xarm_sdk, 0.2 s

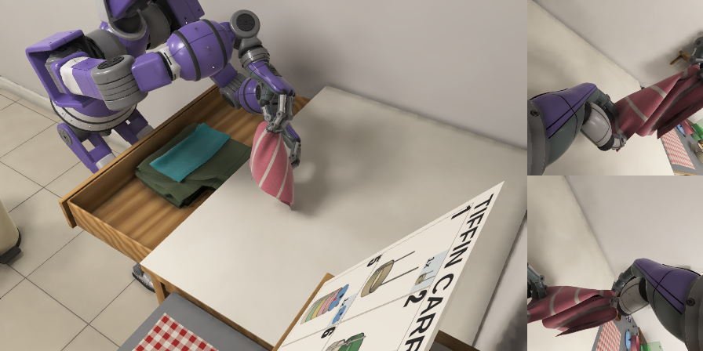R 640 -98 1077, 14 -54 -83, 99 7 11, 0, tips 17 46 121, 21 60 125, 3 59 124, -13 55 122. L 607 -48 918, 9 -94 -32, -97 -16 20, 37, tips 15 -21 124, 21 -73 126, 4 -73 125, -13 -74 122. Base. Camera 1134 -821 1744, -43 59 -68, 83 56 -3
right.set_servo_cartesian([639.7, -97.6, 1077.1, 172.2, 32.8, 90.0])
right.set_gripper_position(0)
right.move_thumb(17.0, 46.3, 120.7)
right.move_index(20.9, 60.0, 124.9)
right.move_middle(3.4, 58.6, 124.2)
right.move_ring(-12.6, 55.2, 121.7)
left.set_servo_cartesian([607.1, -48.0, 918.3, 148.4, -67.6, -51.1])
left.set_gripper_position(329)
left.move_thumb(14.8, -20.9, 124.0)
left.move_index(21.0, -73.1, 125.6)
left.move_middle(4.4, -73.1, 124.7)
left.move_ring(-12.6, -74.0, 121.8)
base.move(0.0, 0.0, 0.0)

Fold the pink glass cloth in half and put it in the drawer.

right.set_servo_cartesian([639.7, -97.7, 1077.3, 172.1, 32.7, 90.0])
right.move_thumb(18.8, 65.1, 111.1)
right.move_index(20.4, 43.6, 118.4)
right.move_middle(4.1, 51.9, 121.2)
right.move_ring(-12.6, 55.6, 121.7)
left.set_servo_cartesian([609.1, -58.0, 913.3, 148.3, -67.6, -51.1])
left.move_thumb(14.9, -20.6, 124.0)
left.move_index(21.0, -72.8, 124.8)
left.move_middle(4.4, -72.5, 124.1)
left.move_ring(-12.6, -73.8, 121.8)
base.move(-0.1, 0.0, 0.0)
